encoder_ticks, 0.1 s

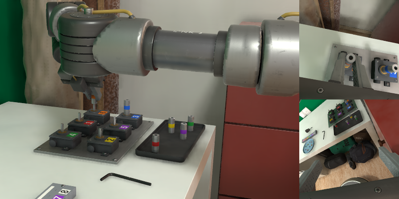R joints 97 18 -59 105 -65 17 -59, 452 78 1020, -8 81 -59, 93 -16 -34, 110. L joints 81 90 -75 68 -57 18 -114, 490 749 807, 67 -9 -74, -14 -99 0, 15. Torso joints 513. Camera -583 427 1098, 95 15 -26, 16 -99 3
3153,2253,1380,3242,1313,2245,1375,110,2969,3071,1191,2826,1398,2250,750,15,513

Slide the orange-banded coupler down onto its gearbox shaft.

3153,2253,1380,3242,1313,2245,1375,110,2960,3072,1184,2828,1416,2254,755,0,513
